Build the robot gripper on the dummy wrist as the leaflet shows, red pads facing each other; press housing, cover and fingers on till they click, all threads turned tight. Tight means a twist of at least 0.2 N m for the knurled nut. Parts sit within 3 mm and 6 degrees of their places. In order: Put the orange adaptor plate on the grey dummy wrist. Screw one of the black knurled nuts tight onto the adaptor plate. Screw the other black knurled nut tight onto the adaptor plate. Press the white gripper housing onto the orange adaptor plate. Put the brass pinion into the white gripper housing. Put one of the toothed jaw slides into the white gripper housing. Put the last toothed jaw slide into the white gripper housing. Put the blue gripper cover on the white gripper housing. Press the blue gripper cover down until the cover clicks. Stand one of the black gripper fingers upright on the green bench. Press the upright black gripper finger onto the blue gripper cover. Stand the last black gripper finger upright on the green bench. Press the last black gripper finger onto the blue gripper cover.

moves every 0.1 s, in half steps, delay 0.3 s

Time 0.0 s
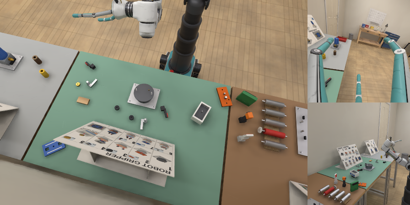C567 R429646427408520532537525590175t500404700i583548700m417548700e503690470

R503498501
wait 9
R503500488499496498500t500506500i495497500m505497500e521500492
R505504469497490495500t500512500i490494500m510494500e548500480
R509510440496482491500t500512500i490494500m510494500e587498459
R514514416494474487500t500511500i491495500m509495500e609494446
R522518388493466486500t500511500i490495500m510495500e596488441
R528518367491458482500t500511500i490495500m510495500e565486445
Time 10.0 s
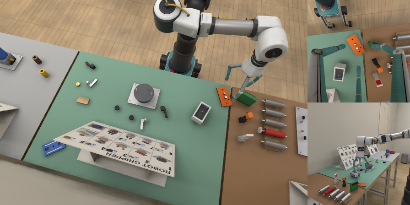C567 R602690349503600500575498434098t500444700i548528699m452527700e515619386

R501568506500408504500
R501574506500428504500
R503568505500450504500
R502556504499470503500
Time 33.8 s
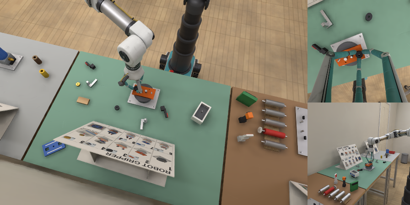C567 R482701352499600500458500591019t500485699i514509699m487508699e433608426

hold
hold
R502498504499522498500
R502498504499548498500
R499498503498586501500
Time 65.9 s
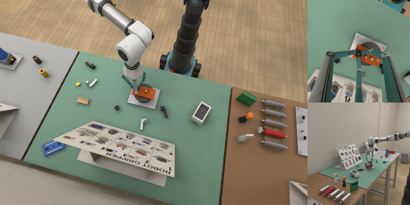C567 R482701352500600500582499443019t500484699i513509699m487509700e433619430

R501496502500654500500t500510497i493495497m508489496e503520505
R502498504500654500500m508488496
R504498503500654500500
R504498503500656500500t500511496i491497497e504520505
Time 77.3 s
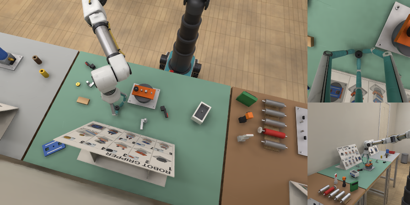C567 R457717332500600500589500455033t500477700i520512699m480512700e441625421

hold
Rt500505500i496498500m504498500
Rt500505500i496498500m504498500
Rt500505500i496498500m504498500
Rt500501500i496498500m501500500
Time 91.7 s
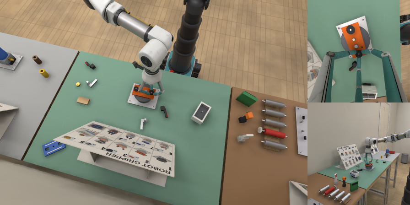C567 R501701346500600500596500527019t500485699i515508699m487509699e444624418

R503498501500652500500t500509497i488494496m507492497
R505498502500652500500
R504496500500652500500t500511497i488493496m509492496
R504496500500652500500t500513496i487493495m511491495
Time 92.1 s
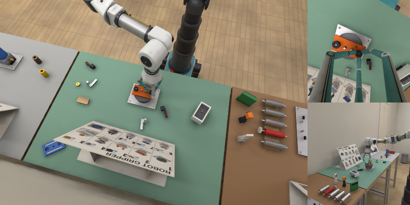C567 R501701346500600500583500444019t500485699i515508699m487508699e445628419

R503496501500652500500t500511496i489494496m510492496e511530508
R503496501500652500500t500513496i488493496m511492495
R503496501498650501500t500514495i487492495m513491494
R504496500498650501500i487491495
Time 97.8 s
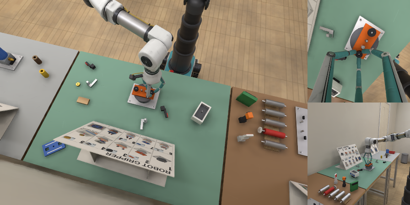C567 R501701346500600500534500594021t500484700i516508700m485509700e443619417

R504496500500650500500e504522505
R504496500500652500500i481494493
R504496500500652500500
R504496500500652500500
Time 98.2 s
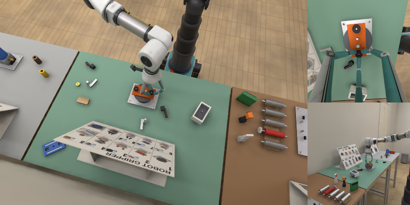C567 R501701346500600500588500547019t500485699i515506700m486508700e444623418

R504498500500652500500t500512496i480495494m515489494
R504498500498654501500
R504498500498654501500e508528507
R504496498498652501500
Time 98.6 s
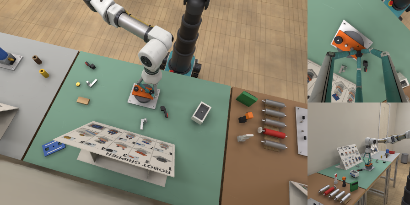C567 R501701347500600500593500464018t500485699i515506700m487508700e445628419

R504496498500652500500
R502496499500652500500
R502496499500652500500
R502496499498652501500i482495494m517490493e511532510
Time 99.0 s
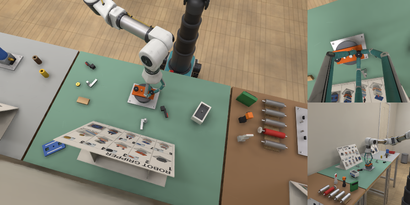C567 R501701347500600500533500406018t500485699i513507700m485507700e447633420

R502496499498652501500
R501496502498652501500
R501498502500654500500i482496493m513483493
R501498502500654500500i481498494m508479494e508518507
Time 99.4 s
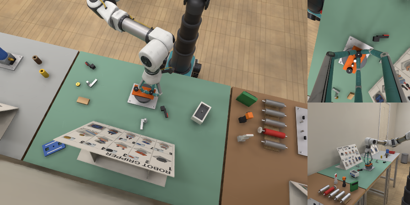C567 R501701346500600500450500413018t500485699i513507700m487510700e449639421

R503500501500654500500e504512505
R505500502500644500500i484495494m505479495
R505498502500604500500i488491495m511481494
R506498504500558500500i491490495
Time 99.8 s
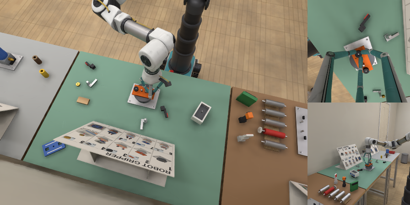C567 R501700346500600500402500482018t500484700i511509699m489511699e452643422

hold
Rt500514495i491489495m514484493
hold
hold
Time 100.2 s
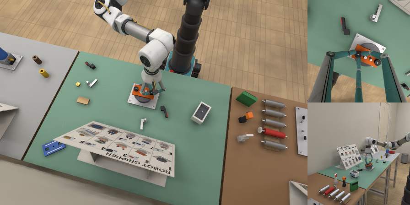C567 R500700346500600500407500537018t500484700i509510699m486508699e453645422

R507496501499476498500t500507498i495495498m507492497
R507494501499448498500t500500501i500501500m500500501
R505490502500410500500t500499500i501500500m499500500
R505488502500384500500t500498500i501500500m499500500e475460494
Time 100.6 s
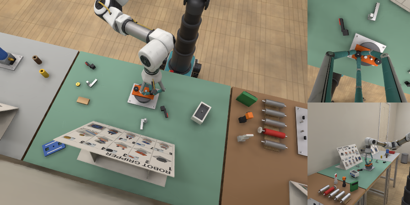C567 R500700346500600500407500537018t500484699i509510699m486508699e453645422

R504488503500376500500t500498499i502499499m499500499
R503490501500378500500t500498500i502500500m498501500
R504494503500374500500t500497500i506501500m497502499
R501496502500366500500i506500501
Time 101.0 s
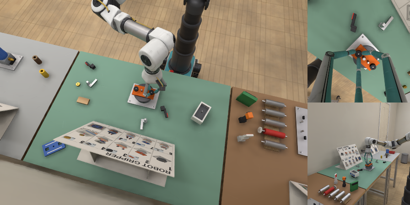C567 R501699346500600500402500481023t500481700i511511699m483509700e450640421

R501498502500358500500m499501500e481464498
R503498501500354500500i503499500
R503498501500352500500
R503498501500350500500
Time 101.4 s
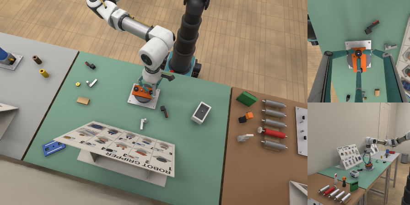C567 R501699346500600500440500420030t500478700i517512700m481511699e447635420

R501498502500350500500
R501496502501350502500e487466495
R503496501501350502500
R503498501501350502500
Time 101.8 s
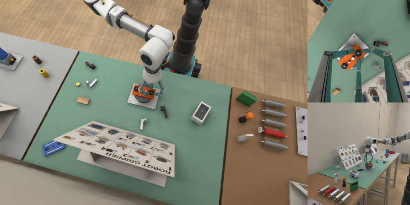C567 R501699346500600499521499402031t500478700i519511699m481511700e445630420

R503498501500350500500
R501498502500350500500
R501498502500350500500e491470495
R503498501500352500500
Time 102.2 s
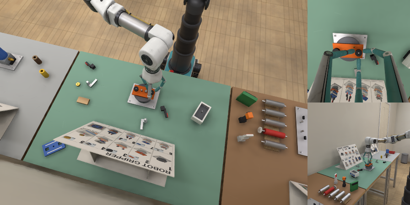C567 R501699346500600500587500451031t500478700i519511699m481511700e444625418

R503498501501362502500t500499500
R503500501501374502500
R503502501500374500500
R504506503500370500500
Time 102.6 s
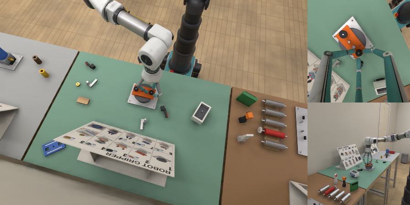C567 R501699346500600500595500532031t500478700i519511699m481511700e443620417

R501506502500374500500
R501506502500390500500e498484496
R501502502500426500500
R503500501
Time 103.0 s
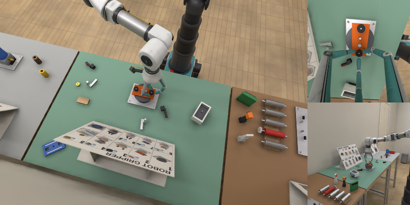C567 R501700346500600500550500586031t500478700i519511699m481511700e443618417

hold
hold
hold
hold
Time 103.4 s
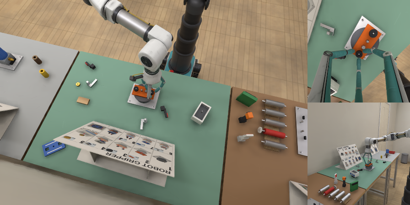C567 R501701346500600500520500598031t500478700i519511699m481511700e443617417

R503496501500504500500t500505500i496498500m505497500
R503496501500506500500
R503498501500510500500t500505500i496498500m505497500
R503498501501512502500t500505500i496498500m505497500
R503498501501518502500t500505500i500499500m501499500
R503498501498532501500t500503499i495497499m505497498
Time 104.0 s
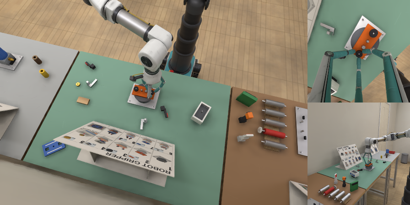C567 R501700346500600500522500598023t500482700i516509699m485509700e443617417

R503498501498568501500t500507497i489494496m511493495
R502498504498606501500t500511495i482491493m516489493
R501498502500634500500i482493493
R503498501500646500500t500511496e503520505
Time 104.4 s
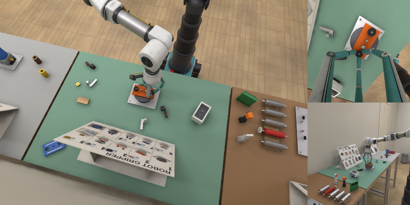C567 R501700346500600500534500594021t500484700i517508700m487509700e443618417

R503496501500650500500i483494494
R503496501500652500500
R503496501500652500500
R504496500500652500500
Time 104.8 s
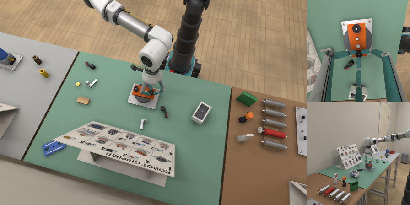C567 R501701346500600500588500547019t500485699i515507699m487508699e443621418

R505496502500652500500e505524506
R504498500498652501500i482495494
R504498500498652501500
R504496500498652501500
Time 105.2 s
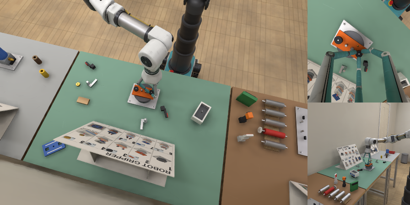C567 R501701346500600500593500464019t500485699i515507699m487508699e444626418

R504496500500652500500
R504496498500652500500i483496495e508528507
R504496498498652501500
R502496499498652501500
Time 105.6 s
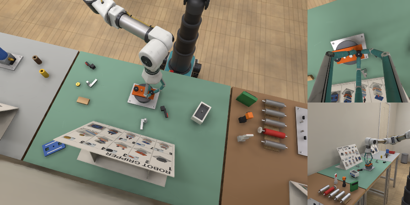C567 R501701347500600500533500406019t500484699i515507699m487507699e446631420

R502496499498652501500
R502496499498652501500
R503498501498652501500m512485494e516534510
R505498502499652498500i487495495m509483495
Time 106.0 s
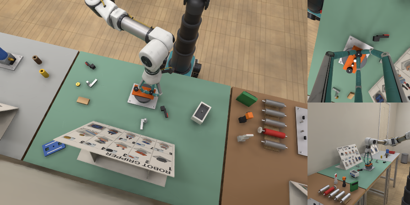C567 R501701347500600500450500413019t500484699i514507699m488509699e448636421

R505500502499652498500
R504500500499644498500t500513496i489493495m509483495
R505498502500604500500
Ri491491496m512483493
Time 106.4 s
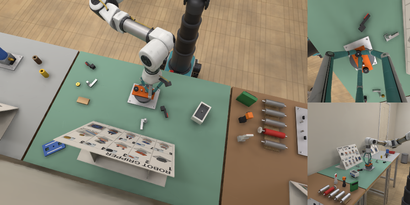C567 R501700346500600500402500482018t500484699i511510699m489510699e451642422

hold
hold
Rt500512496i492491496m511483493
R506498499498500501500
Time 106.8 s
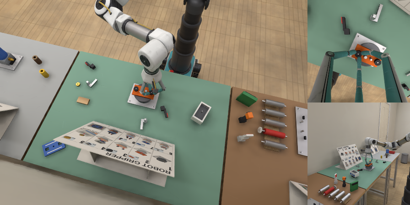C567 R500700346500600500407500536018t500484699i510510698m488509699e454646423

hold
hold
Ri493491496m511483494
R506496499500486500500t500506498i496495498m505491497e490490498
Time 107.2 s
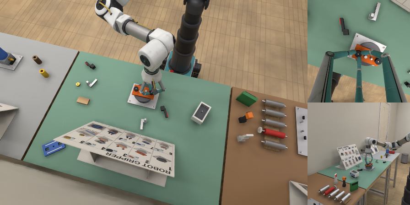C567 R500700347500600500407500538018t500483699i511509698m488509699e454646423

R506496499500464500500t500501500i500500501m501500500
R506492499500432500500t500499500i501500500m499500500
R505490502500396500500t500498500i502500500m499500500
R504488503500378500500t500497500i502499499m499500499
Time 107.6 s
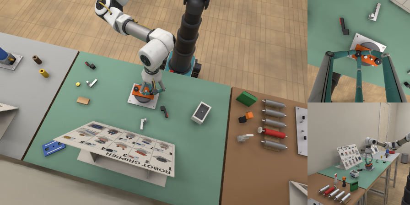C567 R500700346499600500405500532020t500483699i511510699m487510699e453645422

R504490503500376500500t500497500i502501499m499501499e476460496
R503492501502378499500t500499500i502501500
R501494502502372499500t500499500i504501500m497501500
R501496502500362500500i504500501m498500501
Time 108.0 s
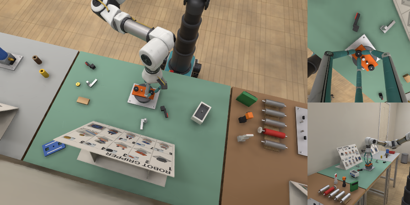C567 R501699346500600499404499472024t500480699i513511698m485511699e450640421

R501498502500354500500m498500501
R503498501500352500500i502500501e484464494
R502496499500350500500t500499500
R503498501500350500500
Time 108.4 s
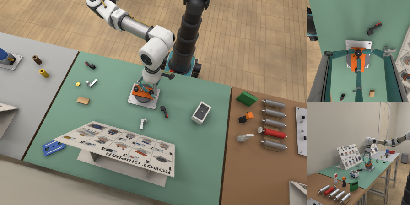C567 R501699346500600500450500414030t500479699i518511699m482511700e447635420

R501498502500350500500
R502498504501350502500
R503498501501350502500e490468494
R503498501501350502500
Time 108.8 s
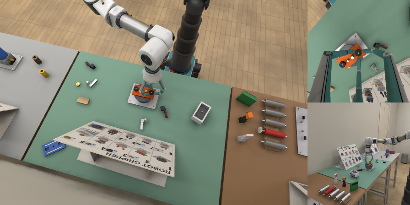C567 R501699346500600500532500405031t500478699i519511699m482511700e445629419

R503496501500350500500
R503496501500350500500
R501498502500350500500
R503498501500356500500
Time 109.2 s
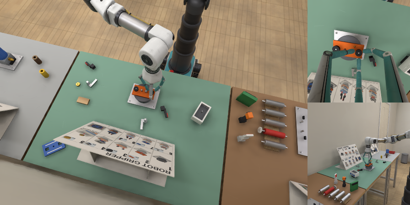C567 R501699346500600500592500462031t500478699i519511699m482511700e444624418

R501500502501370502500e496476495
R503500501501376502500
R503504501500372500500
R504506503500372500500
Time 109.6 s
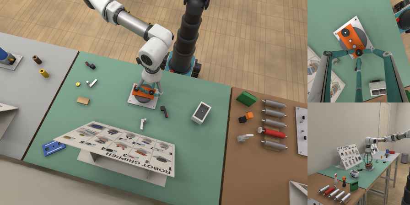C567 R501699346500600500591500541031t500478699i519511699m482511700e443621418

R501506502500380500500
R501504502500408500500
R503502501500444500500
R503500501
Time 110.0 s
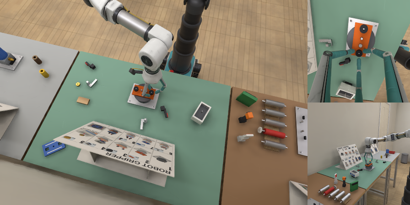C567 R501700346500600500542500591031t500478699i519511699m482511700e443618417

hold
hold
hold
R503498501500504500500t500502500i498498500m503498500
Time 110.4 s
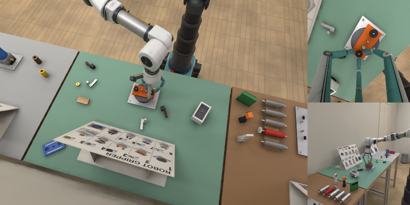C567 R501700346500600500519500598031t500478699i519511699m482511700e443618417

R503498501500508500500t500504500i496497500m504497500
R503498501500510500500i496497500m504497500
R503496501501512502500t500504500i496497500m505497500
R503496501501518502500t500504501i499500500m505497500
R503498501500532500500t500504501m501499500e498498501
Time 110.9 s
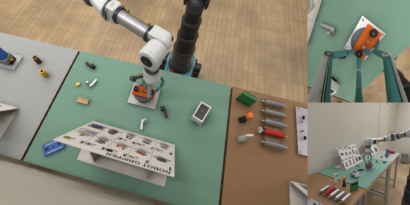C567 R501701346500600500522500597024t500482699i516509700m485509700e443618417

R503498501498568501500t500501499i495498498m504497498
R501498502498606501500t500505497i488494496m510493496
R504498503500634500500t500510495i482491493m516489493
R503496501500646500500t500511496i481492493m517489493
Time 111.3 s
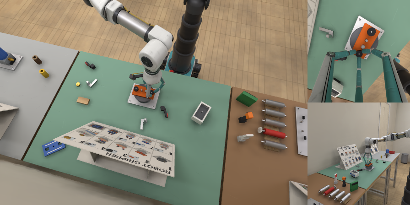C567 R501700346500600500539500592022t500484700i517509700m486509700e443618417

R503496501500650500500
R503496501500652500500i482494494m516489493e503522505
R504496500498652501500
R504496500500652500500
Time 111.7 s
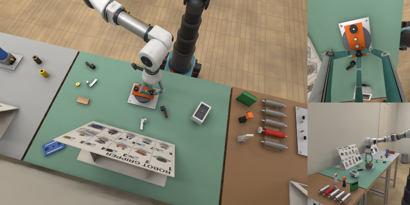C567 R501701346500600500593500538019t500485698i515507699m487509700e443622418

R503496501500652500500
R503496501500654500500
R503496501498654501500e508526507
R504496500498652501500
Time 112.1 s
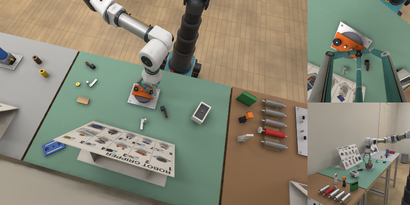C567 R501701346500600500589500454019t500484698i515507699m487508699e444626419

R503496501498652501500i482495494
R503496501500652500500
R503496501500652500500e510530506
R503496501500652500500
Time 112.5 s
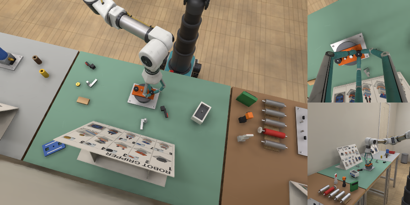C567 R501701346500600500523500403019t500484698i515507699m487508700e446631420

R503496501498652501500
R503496501498652501500
R504496500500652500500m512485494
R505498502500652500500t500512496i486493495m508484495e519536508
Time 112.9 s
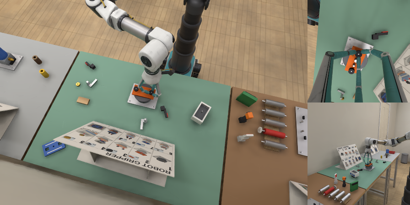C567 R501701346500600500441500419018t500484699i513508699m489510699e448636421

R505500502500652500500
R505502502500644500500t500505499i496495498m507493497
R508504503500604500500t500504499i496494498m509494497
R507504501500558500500t500505499i495493497m511493496
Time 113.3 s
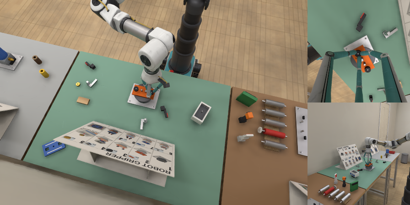C567 R500700346500600500400500492012t500487697i507508697m489507698e451642422

Rt500506499i493492497m511491496
Rt500507498i491491496m513490495
hold
hold
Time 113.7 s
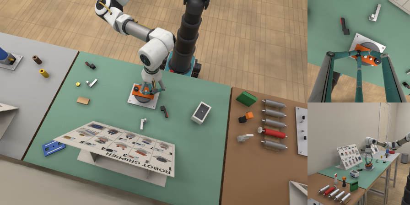C567 R500700346500600500407500537012t500488697i508508698m490509699e454646422

R507504501500476500500t500505498i492492496m511491495
R507502501500450500500t500498500i501497499m502496498
R507498501500412500500t500489501i511502501m492502500e477470498
R507494501500384500500t500487502i514504502m488504501
